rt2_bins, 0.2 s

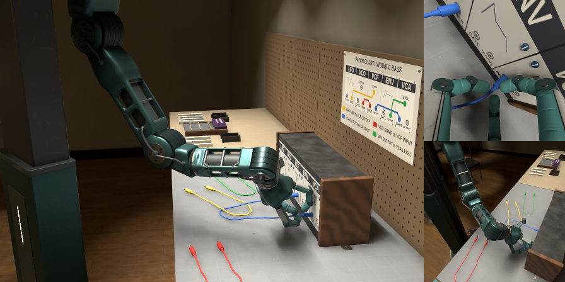R 419 -396 53, 62 -25 -74, -18 -97 18, 19, tips 0 -17 137, 16 9 137, -15 9 137. Base. Camera -483 -1096 576, 62 73 -27, 76 -65 -2

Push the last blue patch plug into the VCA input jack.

0 128 128 128 128 128 128 224 128 128 128 126 128 127 128 128 128 128 128 128
